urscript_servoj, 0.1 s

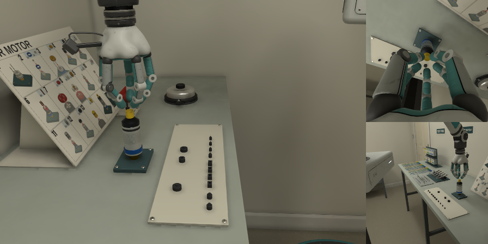R joints -38 52 83 0 45 135, 546 379 1003, 0 -1 -100, -13 -99 1, 27, tips 0 -22 147, 21 -6 147, 13 17 146, -13 17 146, -20 -7 147. Torso joints 861. Camera 161 889 1212, 42 -82 -39, -90 -44 -3
servoj([-0.6621, 0.9040, 1.4564, -0.0054, 0.7810, 2.3627])
rq_move(211)
set_thumb([0.000, -0.022, 0.147])
set_index([0.021, -0.006, 0.147])
set_middle([0.013, 0.017, 0.146])
set_ring([-0.013, 0.017, 0.146])
set_little([-0.020, -0.007, 0.147])
set_torso([0.861])

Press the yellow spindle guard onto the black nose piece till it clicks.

servoj([-0.6610, 0.9055, 1.4545, -0.0052, 0.7819, 2.3615])
set_index([0.022, -0.007, 0.146])
set_middle([0.013, 0.018, 0.146])
set_little([-0.020, -0.006, 0.147])
